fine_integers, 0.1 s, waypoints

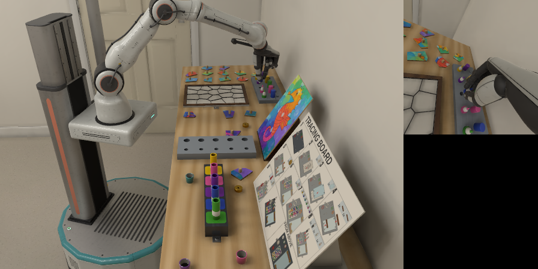R 628 463 84, 1 4 -100, 23 97 5, 6, tips 22 53 176, 34 77 178, 9 82 178, -14 57 85, -30 57 77. Base. Camera 833 -1225 766, -25 82 -52, 96 28 -2
62793,46320,8361,3667,31128,708,575,2159,5259,17607,3363,7747,17778,900,8180,17802,-1378,5698,8491,-2972,5659,7686,0,0,0

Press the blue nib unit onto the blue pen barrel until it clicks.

62960,42200,14361,3672,31152,673,0,2259,6110,17406,3272,7395,17677,901,7579,17603,-1398,5866,8063,-2993,5763,7333,-34,15,0
